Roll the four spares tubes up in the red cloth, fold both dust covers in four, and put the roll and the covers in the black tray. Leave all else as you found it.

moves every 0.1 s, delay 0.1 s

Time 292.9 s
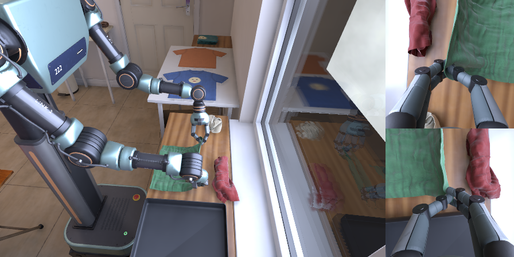C541 R509692380513591538599490489000t500499643i512501646m488503647e424619361 L514692438507591460401510506000t500503645i512497648m488497647e433619471

R513503499 L513503500502500500500
R506501500 L505500500
hold
L498498500
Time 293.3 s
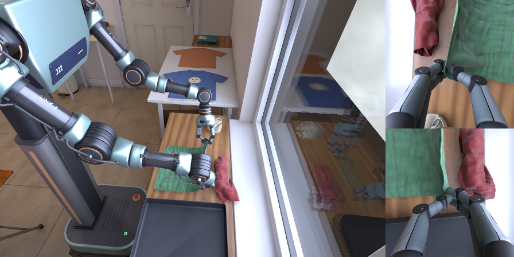C541 R513693379513592537599490490000t500499643i512501646m488503647e429616361 L518693438506592462401510507000t500503645i512497648m488497647e438616471

R498498500
hold
hold
hold
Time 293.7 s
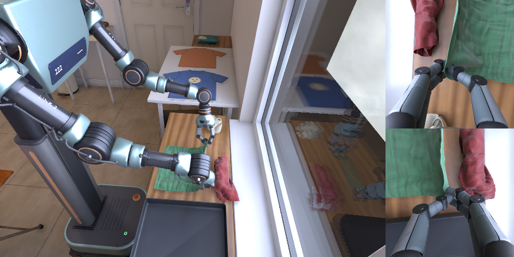C541 R513693379513592537599490490000t500499643i512501646m488503647e429616361 L518693438506592462401510507000t500503645i512497648m488497647e438616471

hold
hold
hold
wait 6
R495496501499501499500 L495496501500500498500
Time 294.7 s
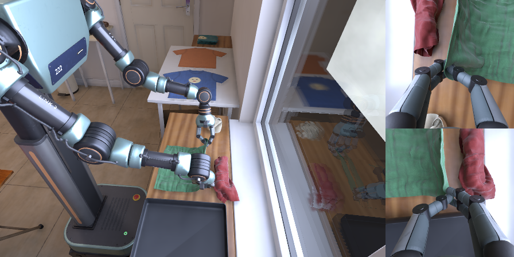C541 R513693379513592537599490490000t500499643i512501646m488503647e429616361 L518693438506592461401510507000t500503645i512497648m488497646e438616471

R490494501499501498500 L491494502501500497500
R482491503500501497500 L485492503501500496500
R479489503501501496500 L482489503500500495500
R478491503501502495500 L481491504500499495500
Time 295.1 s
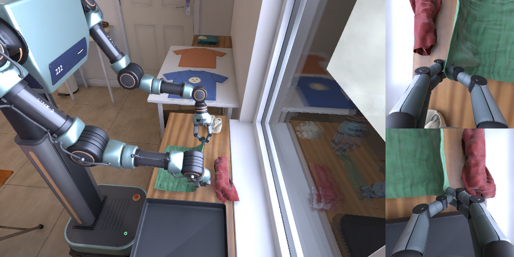C541 R507690380518591537598486488000t500499643i512501646m488503647e418622363 L513690439512592462401515507000t500503645i512497648m488497646e428622471

R477494504501502495500 L481493504501499495500
R477497504500502495500 L481496504501500495500
R478498503500502495500 L481498504500500494500
R478499503501502494500 L480499504500500494500
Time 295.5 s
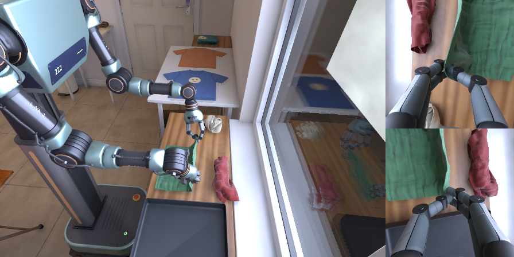C541 R497688382527589536596477484000t500499643i512501646m488503647e403628366 L504688441521590463403525506000t500503645i512497648m488497646e415627472

R476500504501501494500 L479500503500500493500
R476500504501501494500 L479500503501499493500
R477500503501502494500 L479500504501499494500
R477501502501502495500 L480501503500499494500
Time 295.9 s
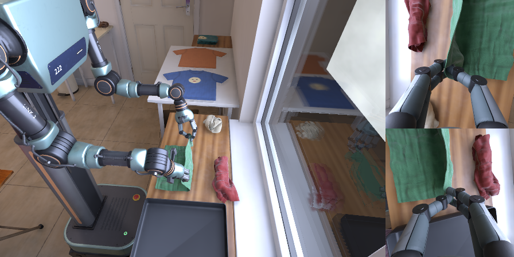C541 R488688384535586537594470482000t500499643i512501646m488503647e388630369 L496688443529589464406533505000t500503645i512497648m488497646e400630472

R478502502500501495500 L480503503500500495500
R477505503500501495500 L479505503500500495500
R477508503501501495500 L479507503500499495500
R478509502501501496500 L479509502501499495500
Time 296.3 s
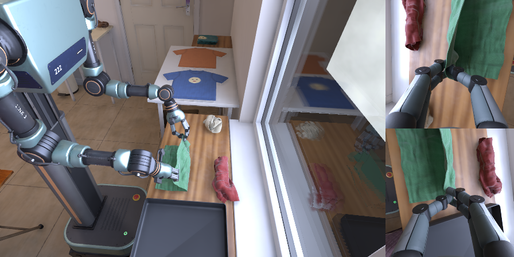C541 R478690385542583537591463480000t500499643i512501646m488503647e376630371 L488691444536586464408540505000t500503645i512498647m488497646e388630472

R479510501501501496500 L480510502501500496500
R480511501500501496500 L481511501501500496500
R481512501500501497500 L482511502500499496500
R482513502500501497500 L482512501500499497500
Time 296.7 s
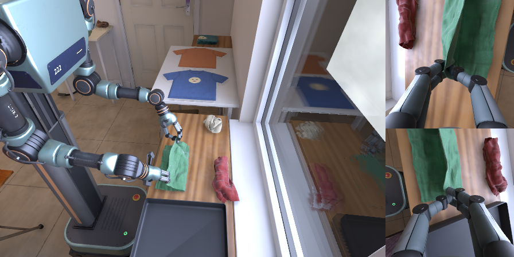C541 R470695386546581537589459479000t500499643i512501646m488503647e366628372 L480696445541584465411545504000t500503645i512498647m488497646e378629472

R482514501500501497500 L482514501501499497500
R482515501500500497500 L482515501
R483515501500500497500 L483515501501500498500
R485516501500501498500 L485516501500500498500
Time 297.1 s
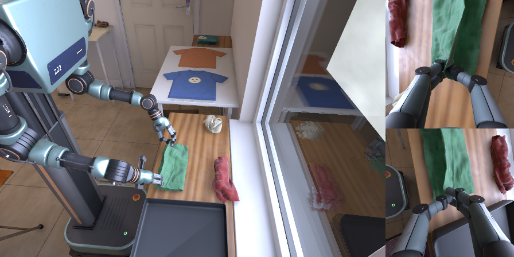C541 R463702387550579536587455478000t500499643i512501646m488503647e360627372 L473702446544583466413548504000t500503645i512498647m488497646e372628472

R485516501 L485517501500500498500
R488513500500500499500 L488513502
R491510500 L491509501500500499500
L495504500
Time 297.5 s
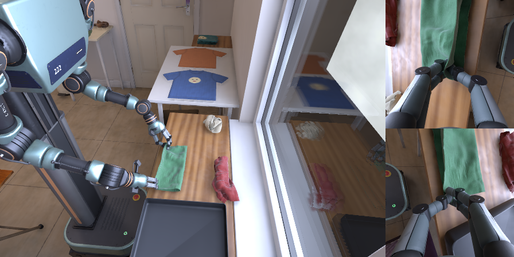C541 R458708387551578536586454478000t500499643i512500646m488503647e357626372 L468708446546582466414550504000t500503645i512498647m488497646e369627473

L498501500
R500499500
hold
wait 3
R501500499
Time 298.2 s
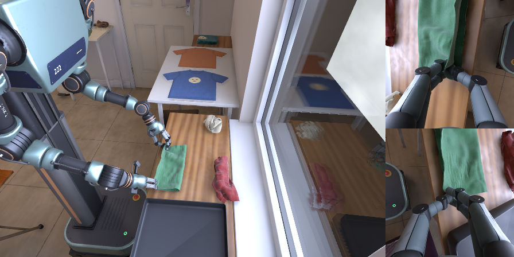C541 R458708387551578536586454478000t500499643i512500646m488503647e357626372 L467709446546582466414550504000t500503645i512498647m488497646e369627473

hold
hold
R499499500
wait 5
Rt500525483i500479487m500476486 Lt500477485i500519488m500520489
Rt500514491i500489493m500486492 Lt500487492i500510493m500510494
Rt500495499i500506498m500503497 Lt500504499i500495498m500496499
Rt500485502i500515501m500512500 Lt500514501i500487499m500488500
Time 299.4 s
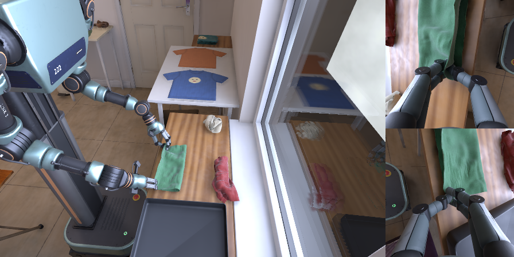C541 R458708387551578536586454478000t500499643i512501646m488503647e358626372 L467709446546582466414550504000t500503644i512498647m488496646e369627473

Rt500482503i500517501m500514500 Lt500516502i500485500m500487501
Rt500481504i500516502m500514501 Lt500514502i500488500m500488501
Rt500492502i500507501m500506501 Lt500505501i500495501m500495501
R499500500t500498501i500501501m500501501 Lt500504501m500499500
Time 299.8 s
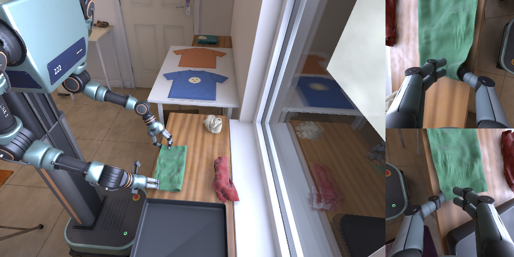C541 R458708387551578536586454478019t500482645i512518646m488518646e358626372 L467708446547582466414551504016t500516645i512483646m488483647e369627473

Ri500498500m500499500 Li500501500
R499500500m500498500 L499500500t500504501i500501500
Lm500501500
R500498500 L500499500
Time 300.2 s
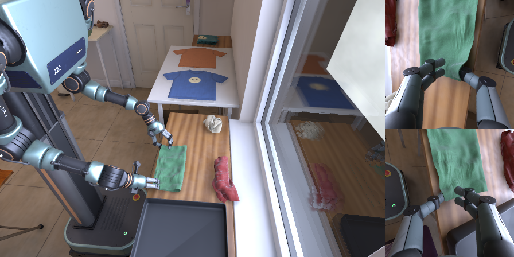C541 R458708387551578536586454478016t500483645i512517647m488516647e358626372 L467708446546582466414550504016t500516645i512484647m488484647e369627473

L500498500
R500498500 Lt500504502
R499498500500500499500t500501500 L499499500
R497498500t500501500 L496499500t500502501
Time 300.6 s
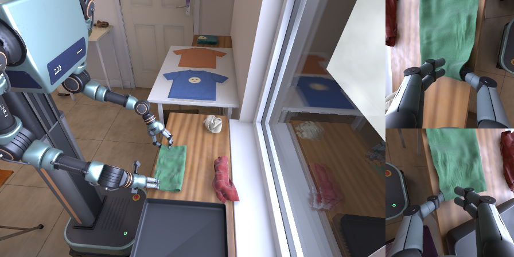C541 R458708387551578536586454478017t500482646i512516647m488516647e357626372 L467708446546582466414550504017t500518646i512484647m488484647e368627473

R494498500 L493499500
R491498500 L491498500
R488498500 L489498501
R486498500 L487498501t500500501
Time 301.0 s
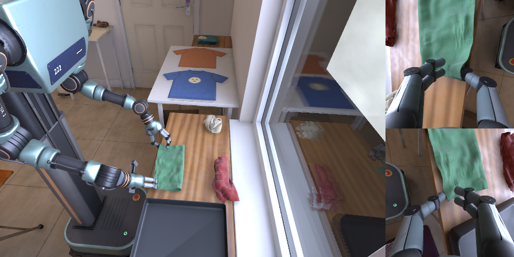C541 R454707387552578536586453478016t500483646i512516647m488516647e354625372 L464707447546582466414550504019t500519646i512484647m488484647e365626473

R485497499 L485497501t500498500
R484495499 L484494501t500498499
R485491499 L485491501t500498499
R487486500 L487486500
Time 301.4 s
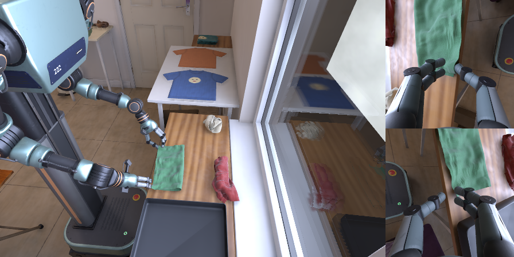C541 R448705387552578536586453478016t500483646i512516647m488516647e348622372 L457705447546582466414550504017t500518646i512484647m488484647e359623473

R490482500 L491482500
R494479500 L494479500
R497481500 L497480500
R499488500 L499488501
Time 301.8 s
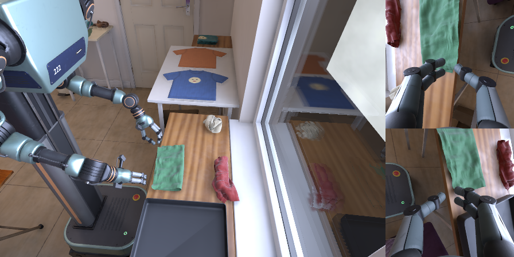C541 R445696387552578536586453478016t500483646i512516647m488516647e342619374 L454696447546582466414550504016t500517646i512484647m488484647e353620471

hold
hold
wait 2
L501500499
hold
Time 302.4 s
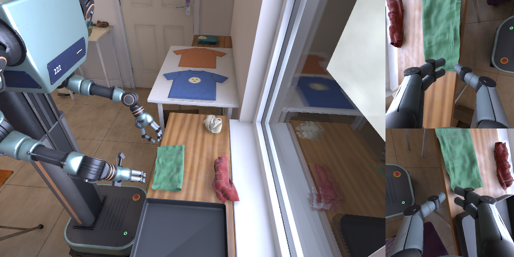C541 R445696387552578536586453478016t500483646i512516647m488516647e342619374 L454696447546582466414550504016t500517646i512484647m488484647e353620471

hold
R502500498498497501500t500499500i500501500m500501500 L504497499499500501500t500501500i500499500m500499500
R503500496496493501500t500494500i500506500m500506500 L510493499498500503500t500507500i500493500m500493500
R505499494494489501500 L515489499497500505500
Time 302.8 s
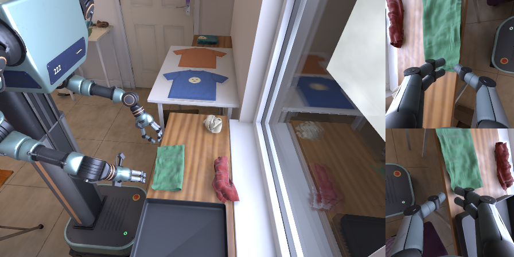C541 R445696386550579536587453482017t500483646i512517647m488516647e343620373 L456695447545582465413549503017t500518646i512483647m488484647e355621471

R506499492493486502500i500504500 L519486498496499506500
R506500491492485502500 L521485498495499506500
R506500491491484502500 L522485498495500506500
R506500492491484502500 L521485498495500506500
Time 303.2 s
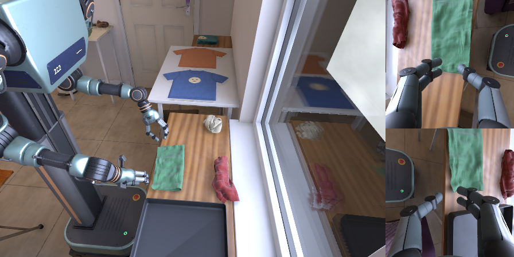C541 R447696382539585536589455509027t500477646i512522647m488522647e349623369 L465689446537584460409541500030t500524646i512477647m488477647e365626474

R506500492492484502500 L521484498495500506500
R506500492492485502500 L520485498496500506500
R506500492492485502500 L520486498496500506500
R506499492492484502500 L520485498495500506500
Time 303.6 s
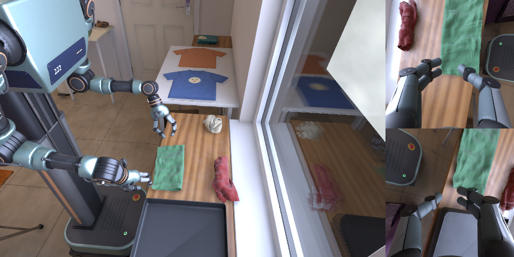C541 R450697379528590534585461534028t500477646i512522647m488522647e357626367 L474683444530584455405532497030t500524646i512477647m488477647e377629477

R506499491491484502500 L521484498495500506500
R505500492491485502500 L520485498495500506500
R505500493492485502500 L520485498495500506500
R505499492492484502500 L520485498495500506500
